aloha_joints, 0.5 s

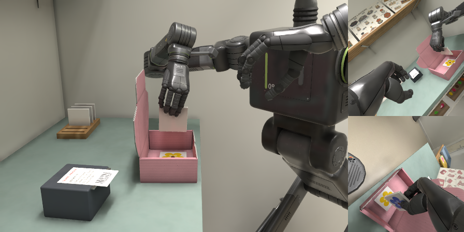R joints 75 59 -51 138 82 -91 11, 345 -191 960, 6 -29 -95, 51 83 -22, 3, tips 15 36 125, 20 54 126, 4 54 125, -12 53 121, -28 50 109. L joints 93 73 -63 122 114 -50 -12, 418 167 1094, 21 -37 -91, -45 78 -42, 30, tips 15 -24 124, 21 -69 125, 4 -69 125, -12 -70 122, -27 -72 109. Torso joints 234. Base. Camera 870 524 1200, -57 -78 -28, -81 59 -1
[1.625, 1.282, -1.104, 2.124, 1.987, -0.870, -0.203, 0.31, 0.015, -0.024, 0.124, 0.021, -0.069, 0.125, 0.004, -0.069, 0.125, -0.012, -0.070, 0.122, -0.027, -0.072, 0.109, 1.309, 1.037, -0.896, 2.417, 1.431, -1.582, 0.186, 0.03, 0.015, 0.036, 0.125, 0.020, 0.054, 0.126, 0.004, 0.054, 0.125, -0.012, 0.053, 0.121, -0.028, 0.050, 0.109, 0.234, 0.000, 0.000, 0.000]

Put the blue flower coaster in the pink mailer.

[1.630, 1.281, -1.101, 2.124, 1.988, -0.873, -0.199, 0.31, 0.015, -0.025, 0.124, 0.021, -0.068, 0.125, 0.004, -0.070, 0.126, -0.012, -0.070, 0.122, -0.027, -0.073, 0.109, 1.278, 0.872, -1.138, 2.305, 1.287, -1.741, 0.203, 0.00, 0.014, 0.051, 0.119, 0.020, 0.042, 0.122, 0.004, 0.051, 0.124, -0.012, 0.051, 0.121, -0.028, 0.050, 0.109, 0.233, 0.000, 0.000, 0.001]
